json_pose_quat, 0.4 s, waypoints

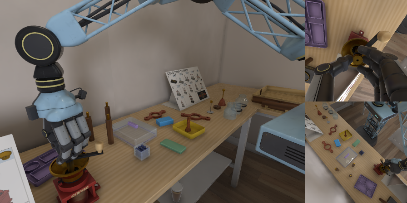R 462 682 186, -1 0 -100, -85 -52 1, 22, tips 0 -20 175, 30 12 176, 0 26 179, -30 14 176. Camera 0 687 467, 79 -51 -34, -54 -84 -1
{"arm": {"position": [0.462, 0.682, 0.186], "rotation": [0.004, 0.873, -0.487, -0.004], "gripper": 0.022, "thumb": [0.000, -0.020, 0.175], "index": [0.030, 0.012, 0.176], "middle": [0.000, 0.026, 0.179], "ring": [-0.030, 0.014, 0.176]}}

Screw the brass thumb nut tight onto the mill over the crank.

{"arm": {"position": [0.463, 0.680, 0.186], "rotation": [0.002, 0.626, -0.780, -0.004], "gripper": 0.007, "thumb": [0.000, -0.016, 0.175], "index": [0.030, 0.014, 0.177], "middle": [0.000, 0.015, 0.176], "ring": [-0.030, 0.016, 0.177]}}
